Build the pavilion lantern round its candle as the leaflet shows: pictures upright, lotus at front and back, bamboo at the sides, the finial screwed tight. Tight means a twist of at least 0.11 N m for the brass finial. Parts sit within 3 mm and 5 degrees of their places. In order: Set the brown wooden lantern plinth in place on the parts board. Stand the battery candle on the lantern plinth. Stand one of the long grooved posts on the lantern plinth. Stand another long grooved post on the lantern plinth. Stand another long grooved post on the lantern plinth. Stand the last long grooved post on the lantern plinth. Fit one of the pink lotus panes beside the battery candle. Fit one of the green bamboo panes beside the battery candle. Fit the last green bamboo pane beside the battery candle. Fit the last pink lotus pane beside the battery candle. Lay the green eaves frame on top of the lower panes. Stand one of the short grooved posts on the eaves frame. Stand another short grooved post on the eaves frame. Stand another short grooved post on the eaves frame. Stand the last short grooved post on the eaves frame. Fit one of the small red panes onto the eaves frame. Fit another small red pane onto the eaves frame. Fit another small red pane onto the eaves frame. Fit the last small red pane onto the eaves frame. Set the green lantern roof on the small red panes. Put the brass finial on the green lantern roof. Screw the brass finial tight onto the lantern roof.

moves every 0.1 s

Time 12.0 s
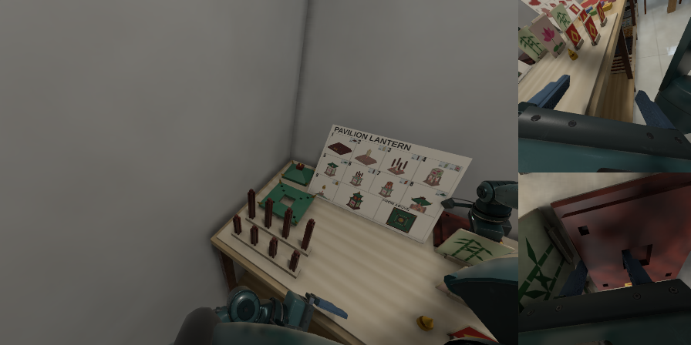C539 R666639332522596485557500582057e621550284 L540634273590539479459555428110e432615237

hold
R500497501
R500484501
R500468501
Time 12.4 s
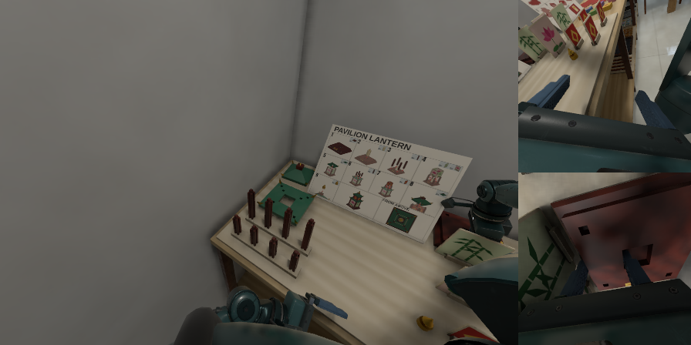C539 R666638332521596484556501583057e621549283 L539634272589539479459555428110e432615236

R500452501502499499500
R500443500502499499500
R500441500501498499500
R498444497
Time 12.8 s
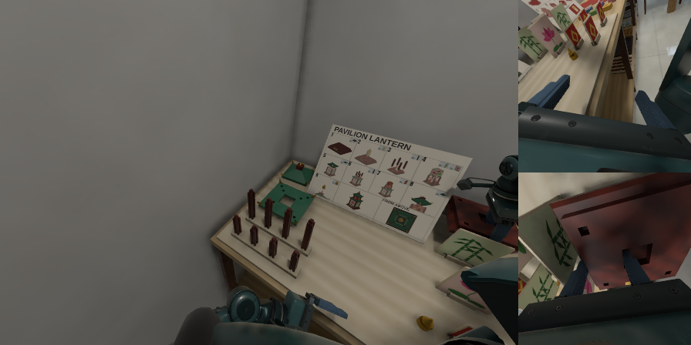C539 R666616333522596485555501584057e626542274 L539634273589539479459555428110e432615236

R492448490501498500500
R487451480e509495463
R482459471501499499500e509498456
R477467464501498499500e506499452
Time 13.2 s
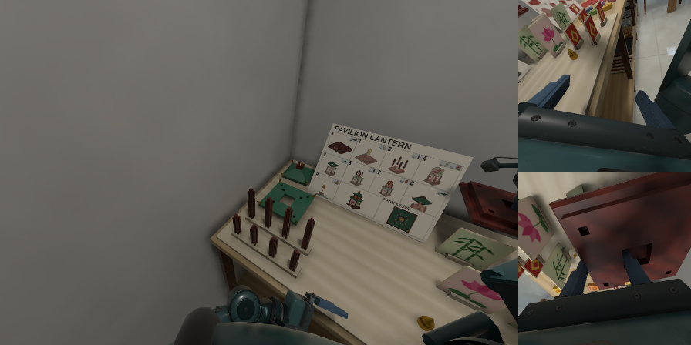C539 R661596325522596485553501585057e629539260 L539633272589539479459555428110e432615237

R471475462501498500500e503498452
R466480463501498500500e500499455
R459484471e498499463
R452488480501498500500
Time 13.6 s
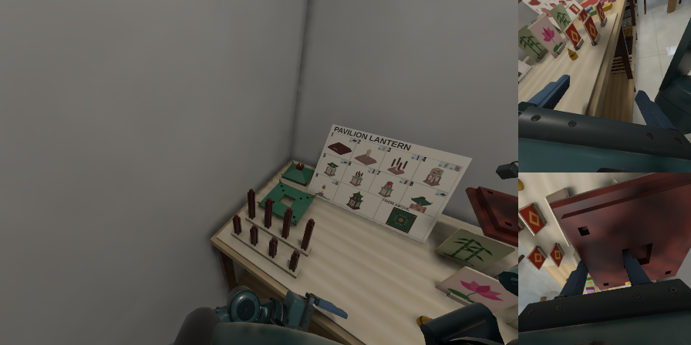C539 R647589310522596486551500586057e629539242 L539634273589539479459555428110e432615237

R447493493e499494490
R445497503501498500500e500493505 Le500500500
R446501512501498500500
R446503516501498500500
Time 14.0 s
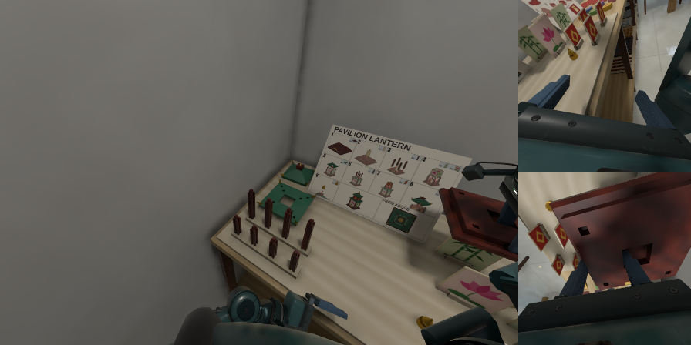C539 R626588309522597487548501587057e630537243 L539634272590539479459555428110e432615236

R447503519501498500500
R449504517501497500500
R460507514
R472509509
